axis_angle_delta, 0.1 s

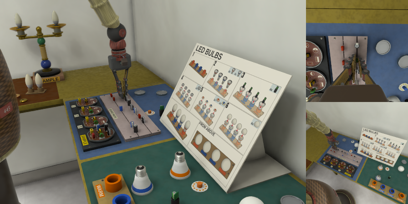R 430 510 817, 0 0 -100, 86 50 0, 8. Base. Camera 735 -705 1286, -13 91 -39, 99 11 -6

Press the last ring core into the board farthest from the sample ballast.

position: 0.0 0.0 0.0; gripper: 0.0
base: 0.0 0.0 0.0
